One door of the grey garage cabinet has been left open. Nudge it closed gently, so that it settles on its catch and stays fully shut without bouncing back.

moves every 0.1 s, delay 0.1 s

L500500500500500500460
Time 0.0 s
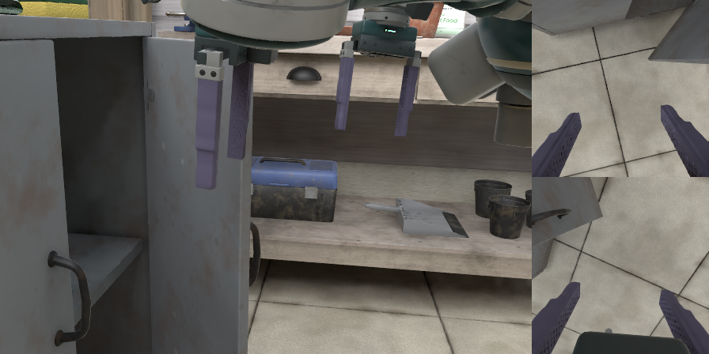C516 R539536437492599487598511519080e594488467 L492535376494599510525492597080e501492317

R499500504502500502500 L498504500501499500460
R498500510504501506500 L496510501502497501460
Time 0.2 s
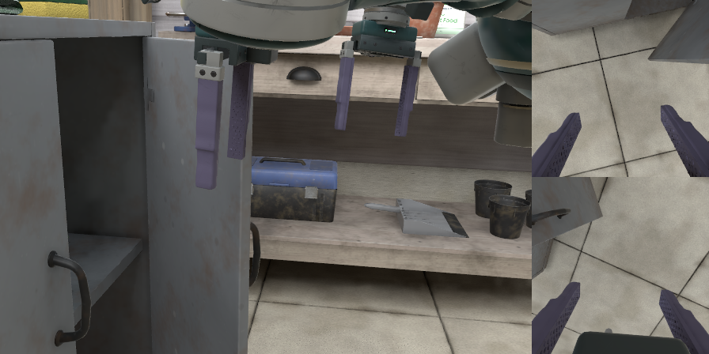C516 R539536437491599487598511519080e594488467 L491535376493599510525492597080e501492317

R498500517506502509500 L494520503504495503460
R498500522509503512500 L492528505507493504460
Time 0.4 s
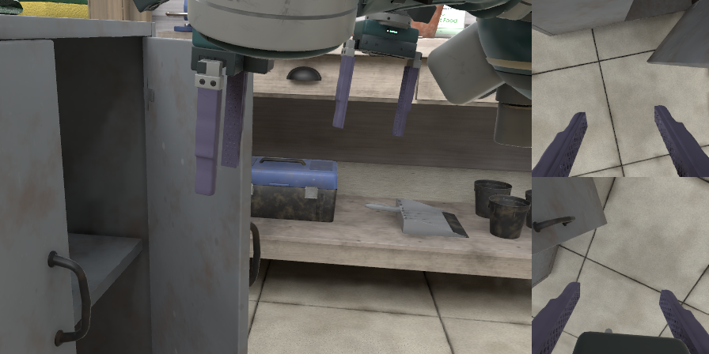C516 R539536439486599491597515519080e596488468 L490538376492599512522490597063e502494317

R497499524510503514500 L492536508509490505460
R496499523510503514500 L493541512510488505460
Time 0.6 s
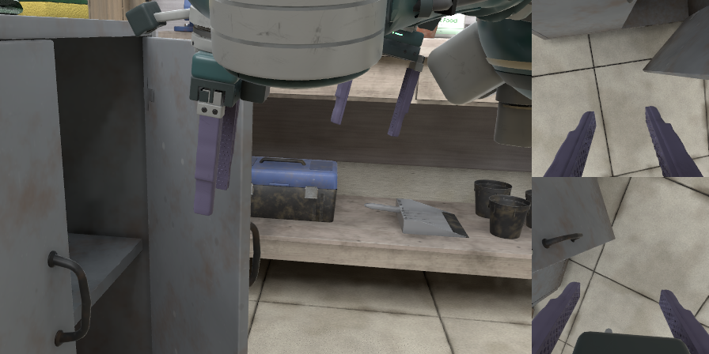C516 R538536444477597498596523518080e599488470 L488545378489598517517485597045e505497315

R495499523510502514500 L496541517511487506460
R495499522510502514500 L500538522512487507500
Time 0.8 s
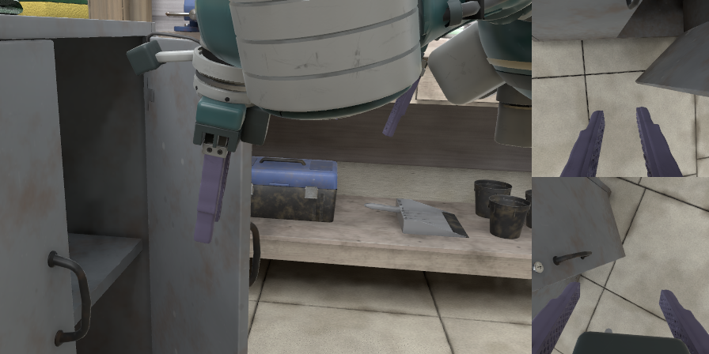C516 R537536449467594506593531518080e604489472 L487554380484596522508479597027e508500313

R496499519509502513500 L505531524511488506500e492496506
R497498514507502510500 L508520522508491504500
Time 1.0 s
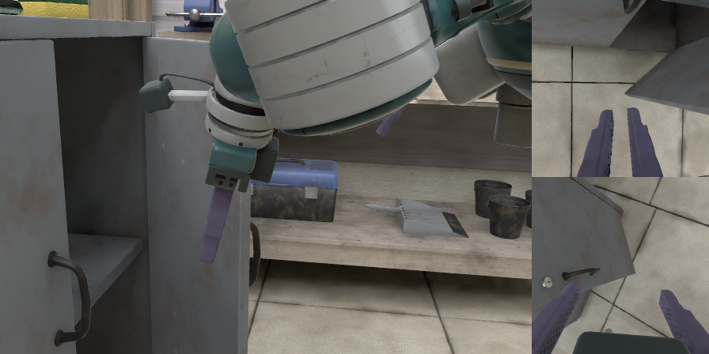C516 R536535454458590513590540519080e608490473 L488561385477593528500471596009e509502313

R497498511506502508500 L508513519506493503500e485497513
R497499510505502507500 L507511518506493503500e495515511
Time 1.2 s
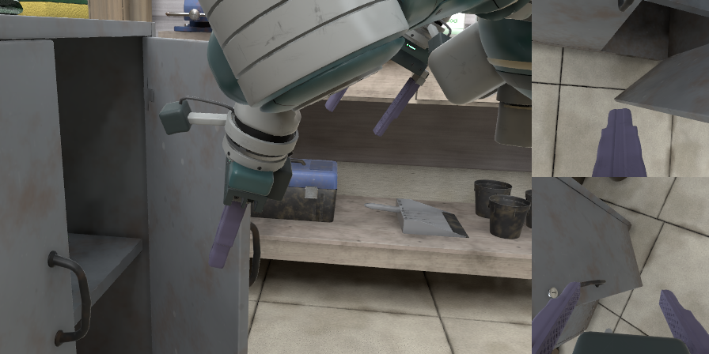C516 R536535456452586518587545520080e611491474 L489565389472591531496466594000e505499315

R498499511506502508500 L511510523507493503500e510542512
R497499512507502510500 L518508532508492504500e521562519
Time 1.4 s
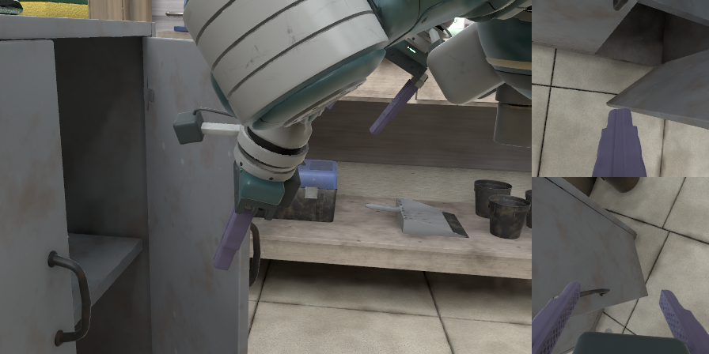C516 R535535459448582522585548521080e613492474 L491567393468589534491462592000e504502318

R497498512508502510500 L522503540509491504500
R497498509507502509500 L523494546509490505500
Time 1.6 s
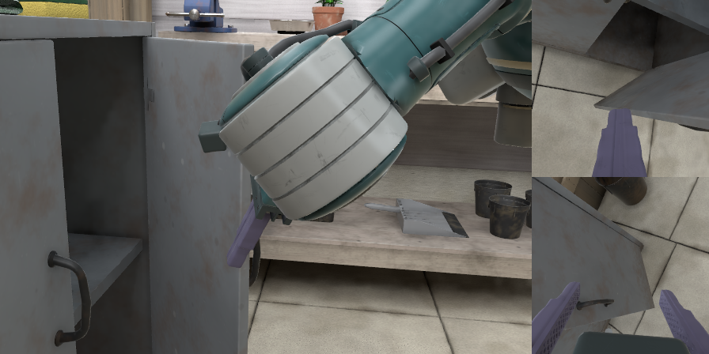C516 R535534461442577527582553522080e615493475 L495569400464586537487456589000e508514321

R498498506504501506500 L521485547508490505500
R499499503502500503500 L519476547508491504500
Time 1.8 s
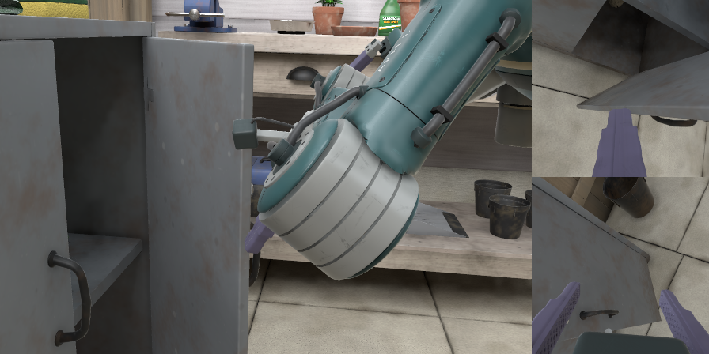C516 R534534463438572531579557524080e617495475 L500567410458582539482450585000e513527330

L515471545508491504500
L509465542508491504500
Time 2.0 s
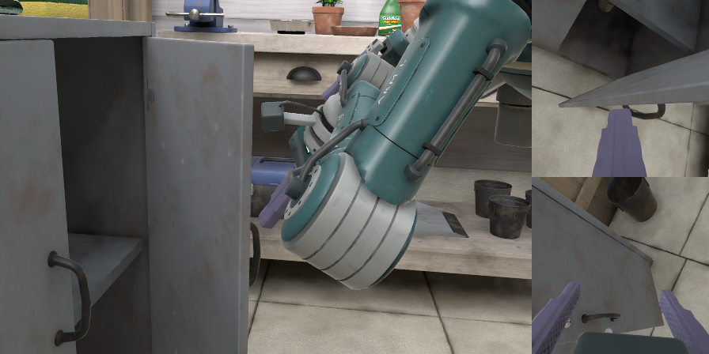C516 R534534463437571532578558525080e618495475 L504560422452577541477443579000e519537349

L503462538509491504500
L496462533509491504500
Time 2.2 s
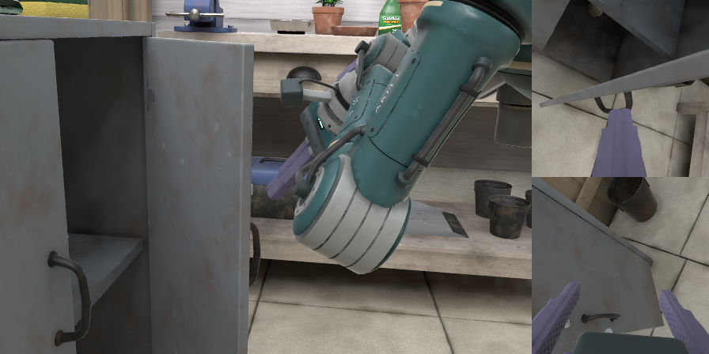C516 R534534463437571532578558525080e618495475 L505554428448574542475440575000e520538355

L489465527509490505500
L482471519510489505500
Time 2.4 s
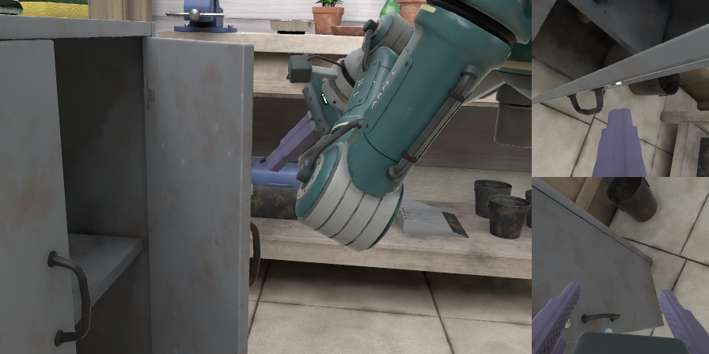C516 R534534463437571532578558524080e618495475 L504546435443570543471434570000e521538366

L479479511510489505500
L480489501507492504500
